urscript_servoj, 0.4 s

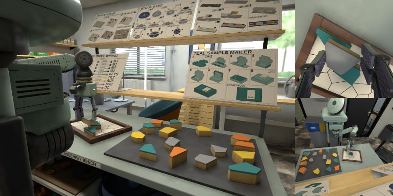R joints -97 106 64 125 60 101 133, 520 168 95, 0 -1 -100, -22 98 -1, 60. Torso joints 581. Base. Camera 11 -396 310, 87 45 -18, 46 -89 1
servoj([-1.6999, 1.8569, 1.1101, 2.1803, 1.0559, 1.7553, 2.3243])
rq_move(127)
set_torso([0.581])
set_base([0.000, 0.000, 0.0000])

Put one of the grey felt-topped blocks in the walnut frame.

servoj([-1.7212, 1.8223, 1.1744, 2.0949, 1.1460, 1.7699, 2.4350])
rq_move(146)
set_base([0.000, 0.000, -0.0001])
